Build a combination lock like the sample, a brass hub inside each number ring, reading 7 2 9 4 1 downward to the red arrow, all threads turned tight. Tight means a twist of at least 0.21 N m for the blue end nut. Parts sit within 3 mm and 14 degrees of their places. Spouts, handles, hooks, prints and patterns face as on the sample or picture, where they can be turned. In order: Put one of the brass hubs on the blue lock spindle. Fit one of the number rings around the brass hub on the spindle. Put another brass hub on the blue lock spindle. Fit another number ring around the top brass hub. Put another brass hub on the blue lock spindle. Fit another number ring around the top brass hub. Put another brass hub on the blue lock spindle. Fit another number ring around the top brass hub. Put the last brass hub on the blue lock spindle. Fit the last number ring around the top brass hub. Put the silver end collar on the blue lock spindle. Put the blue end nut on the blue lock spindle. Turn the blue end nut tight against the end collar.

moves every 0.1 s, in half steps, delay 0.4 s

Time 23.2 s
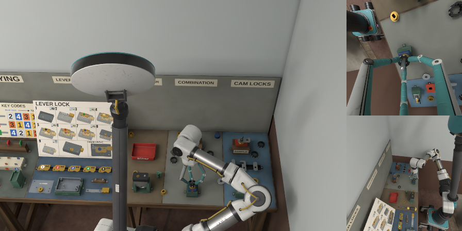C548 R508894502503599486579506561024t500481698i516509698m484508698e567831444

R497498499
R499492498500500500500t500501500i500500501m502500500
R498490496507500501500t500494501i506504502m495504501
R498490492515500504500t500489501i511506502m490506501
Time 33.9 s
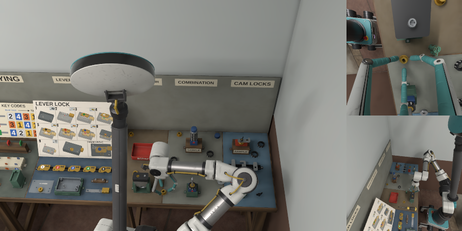C548 R475910502500600500562500579035t500477700i521512699m479512699e556830463

Rt500506500i496498500m504498500
Rt500506500i496498500m504498500
Rt500502499i499499500m501499500
Rt500506498i494496498m506496498
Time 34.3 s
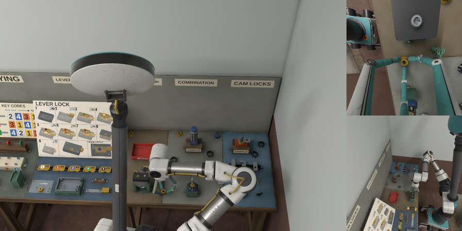C548 R474912502500600500561500579021t500486700i516509699m485509699e557832464

R497498499t500508496i491494496m509494496
R497486499t500508497m509495497
R499470498500498500500
R505440497500492500500
R517412498500482500500
R537392498500462500500e519486457
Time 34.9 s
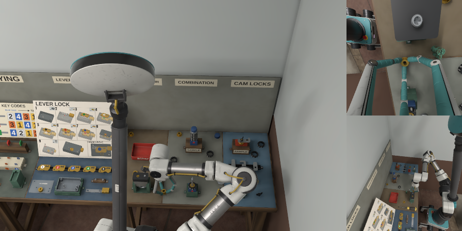C548 R474912502500600500561500579018t500488699i514509699m486508699e557832464

R556386497500442500500e530496448
R577390498500424500500
R592398498499414498500
R606412498499410498500
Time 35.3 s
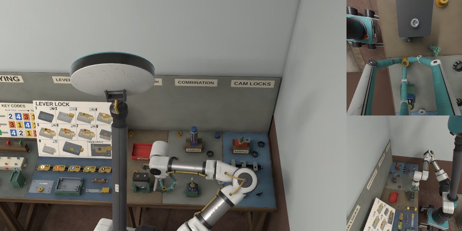C548 R476903502500600500557500582018t500488699i515509699m486509699e558829460

R609424496499408498500
R605442496499408498500
R594460497499412498500e535542463
R568480498501428497500e526534472
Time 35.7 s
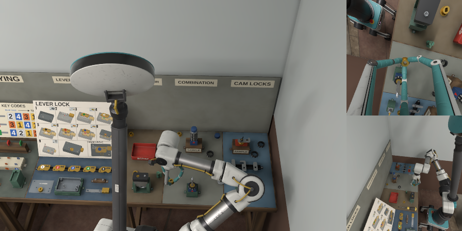C548 R488887502500600500521500598018t500488699i515509699m486509699e564831452

R541496498501448497500e519526480
R519502498501468497500
hold
hold
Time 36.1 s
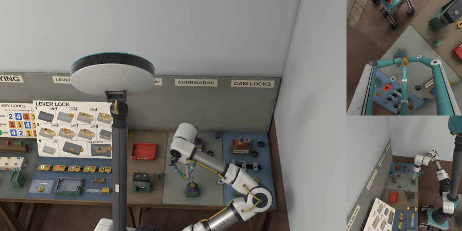C548 R506878502499600500468500595018t500488699i515509699m486509699e570838445

hold
R497498499t500506499i491495497m509495497
hold
hold
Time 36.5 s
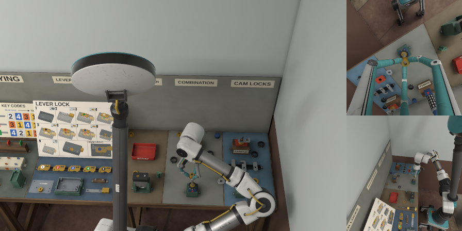C548 R509878502500600501456500590018t500488699i515509699m486509699e571839444

R498500496501500502500
R498502496504498503500
R499504494
R501504493505498502500
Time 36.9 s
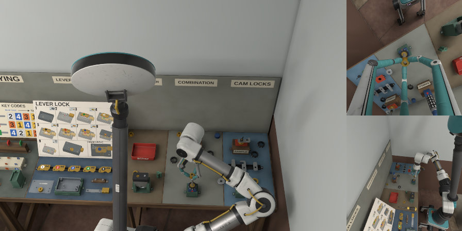C548 R509878502501600500455500589018t500487700i515509699m486509699e571839444

R499506494
R498508496503498501500
R496512497
R497514499
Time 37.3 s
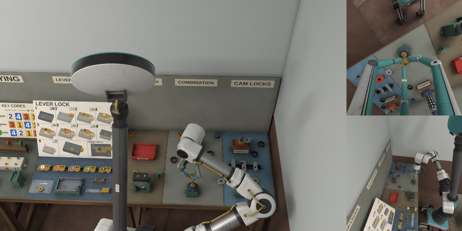C548 R509879501499600502455498589018t500487700i515509699m486509699e572840443

R497518499
R499524498
R497542499
R498556496
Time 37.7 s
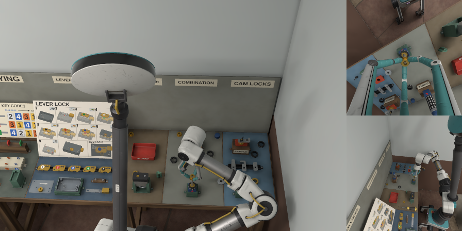C548 R509881501499600503454497589018t500487700i515509699m486509699e572842442

R496556497
R496548497
R497536499
R497530499
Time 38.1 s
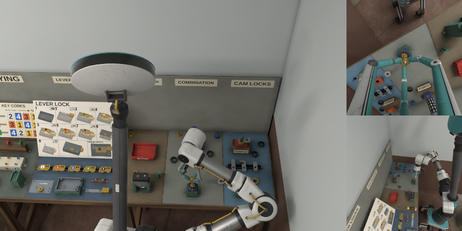C548 R509887501499600503454497589018t500487700i515509699m486508699e574845441

R497522499
R497514499
hold
hold
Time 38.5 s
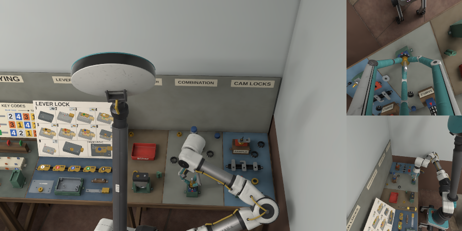C548 R509894501499600503454497589018t500487700i515509699m486509699e575848441

R497500499
hold
hold
R497500499500502500500t500503499i495498499m505497498
